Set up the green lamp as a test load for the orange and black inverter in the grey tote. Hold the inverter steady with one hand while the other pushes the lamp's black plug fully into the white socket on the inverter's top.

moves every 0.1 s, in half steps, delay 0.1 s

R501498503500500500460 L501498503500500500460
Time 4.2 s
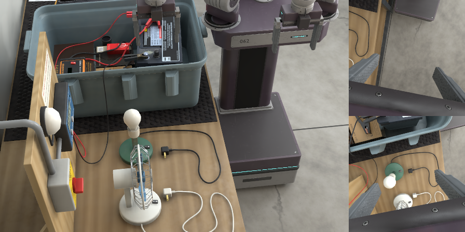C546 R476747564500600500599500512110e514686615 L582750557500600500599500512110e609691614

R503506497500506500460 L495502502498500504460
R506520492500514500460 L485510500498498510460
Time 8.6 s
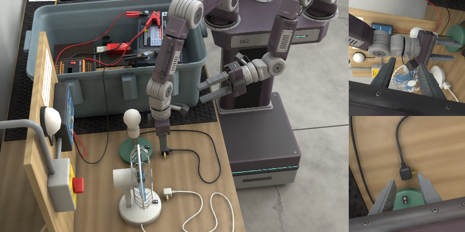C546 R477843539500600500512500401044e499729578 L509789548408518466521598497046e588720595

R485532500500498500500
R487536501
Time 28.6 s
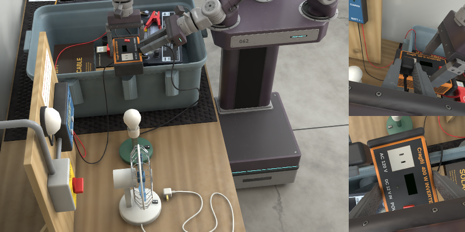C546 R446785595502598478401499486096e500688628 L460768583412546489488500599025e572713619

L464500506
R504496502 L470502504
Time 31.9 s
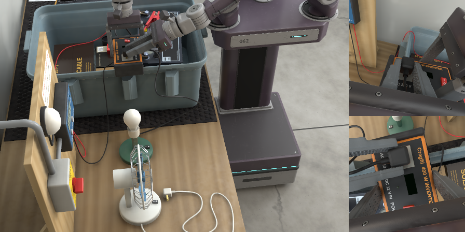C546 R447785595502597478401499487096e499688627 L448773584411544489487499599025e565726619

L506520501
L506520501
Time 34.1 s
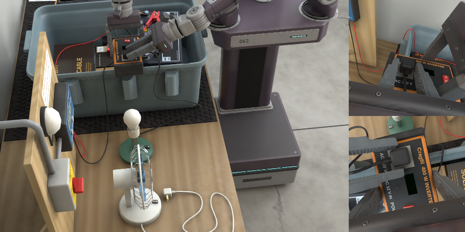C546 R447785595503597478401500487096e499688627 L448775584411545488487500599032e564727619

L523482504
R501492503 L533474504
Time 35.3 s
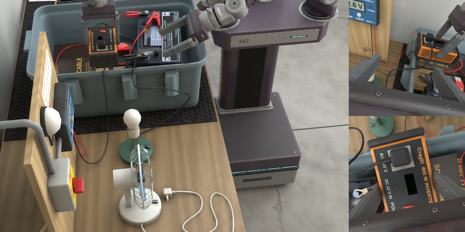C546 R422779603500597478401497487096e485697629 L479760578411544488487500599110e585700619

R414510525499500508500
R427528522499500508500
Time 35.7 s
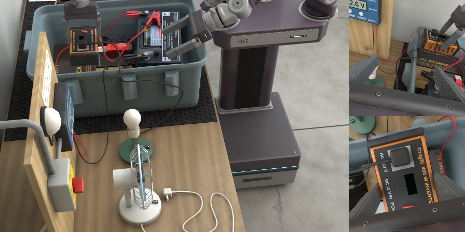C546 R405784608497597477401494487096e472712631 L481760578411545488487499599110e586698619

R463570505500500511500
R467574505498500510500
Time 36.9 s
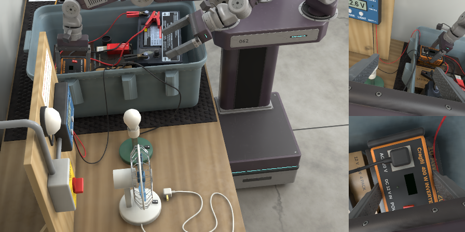C546 R391820609489596476402486488096e461741631 L481760578411545488487499599110e586698619

hold
R503500499
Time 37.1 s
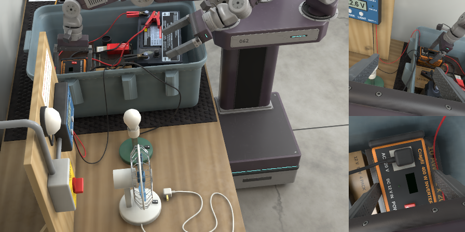C546 R391820609489596476402485488106e461742631 L481760578411545488487499599110e586698619

hold
R504500500499500502491
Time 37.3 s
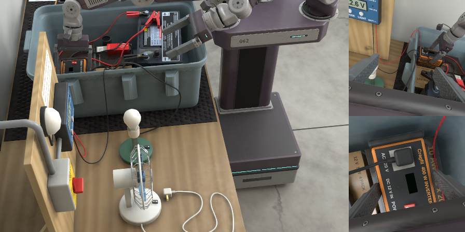C546 R390820609488596476402485488106e461742631 L481760578411545488487499599110e586698619

hold
hold
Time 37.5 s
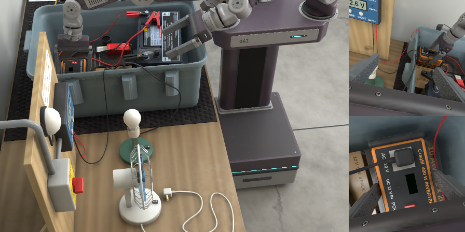C546 R391820609488596475402485488106e461741631 L481760578411545488487499599110e586699619

hold
hold
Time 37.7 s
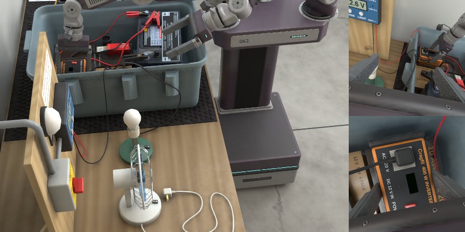C546 R391820609488596475402485488099e461740631 L481760578411545488487499599110e586699619

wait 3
L501500498
hold
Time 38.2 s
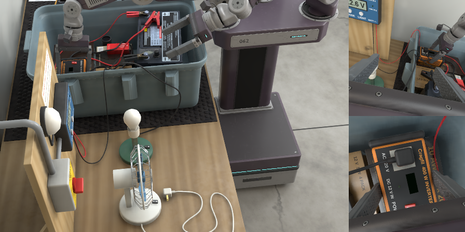C546 R391820609488596475402485488099e461740631 L481760578411545488487499599110e586699619

hold
hold
R502500501500500500511
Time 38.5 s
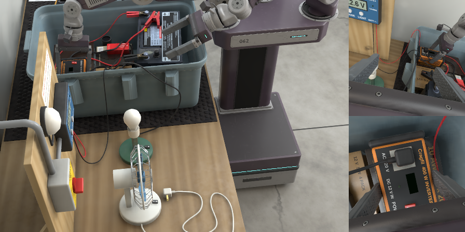C546 R391820609488596475402485488099e461740631 L481760578411545488487499599110e586699619

hold
hold
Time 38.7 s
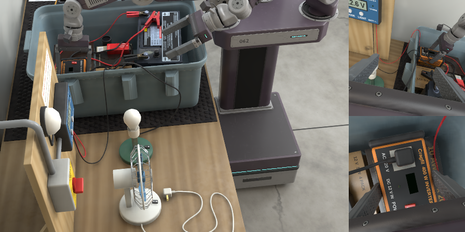C546 R391820609488596475402485488106e461741631 L481760578411545488487499599110e586699619

R504498500
R504494500
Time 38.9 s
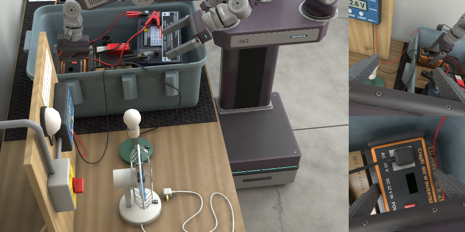C546 R391820609488596475402485488110e461741632 L481760578411545488487499599110e586699619

R505482502
R507470508
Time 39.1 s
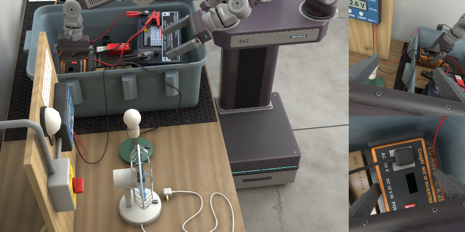C546 R391820609488596475402485488110e461741632 L481760578411545488487499599110e586699619

R510456511
R514446513
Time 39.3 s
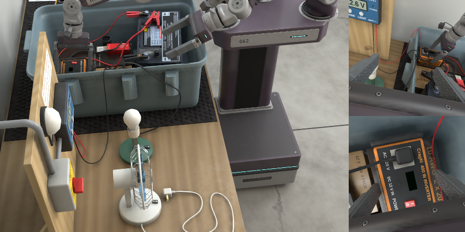C546 R391816610488596475402485488110e462738632 L481760578411545488487499599110e586699619

R517436516
R520430518
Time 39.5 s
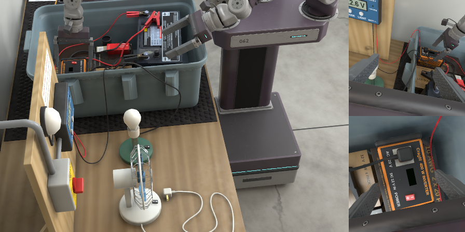C546 R392811612488596475402484488110e463733633 L481760578411545488487499599110e586699619

R524428520
R527430519
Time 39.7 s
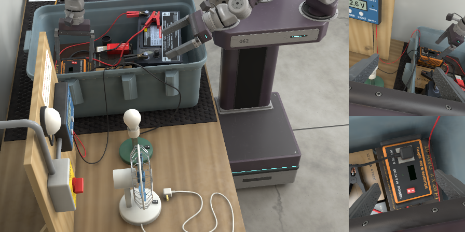C546 R394803613488596475402484489110e465727634 L481760578411545488487499599110e586699619

R524442515
R517458510
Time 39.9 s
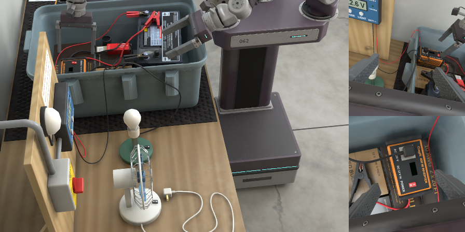C546 R396796615487596475402484489110e467720635 L481760578411545488487499599110e586699619

R511478505
hold
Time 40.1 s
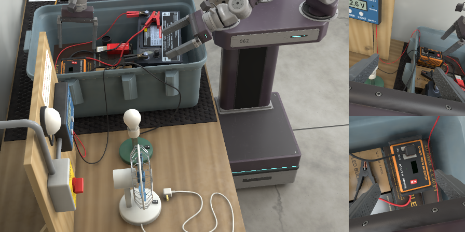C546 R398793616487596475402484488110e469717635 L481760578411545488487499599110e586699619

hold
hold
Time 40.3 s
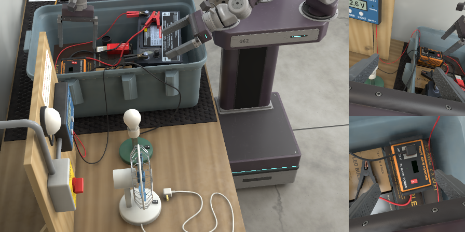C546 R398792616488596475402485488110e470716636 L481760578411545488487499599110e586699619

hold
hold
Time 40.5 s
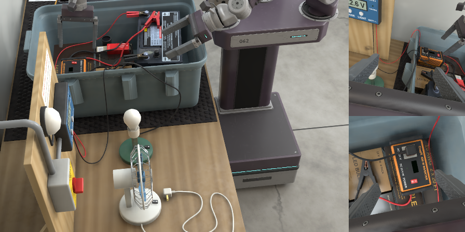C546 R398792616488596475402485488110e469716636 L481760578411545488487499599110e586699619

hold
hold
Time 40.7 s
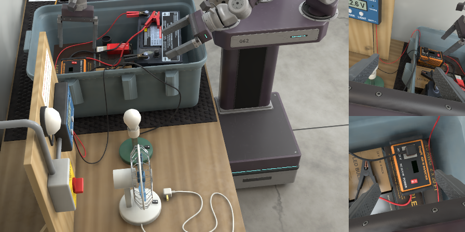C546 R398792616488596475402485488110e469716636 L481760578411545488487499599110e586699619

hold
hold
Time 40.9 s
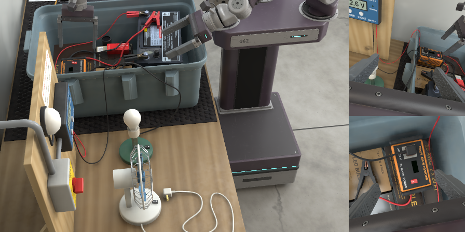C546 R398792616488596475402485488110e469716636 L481760578411545488487499599110e586699619

done
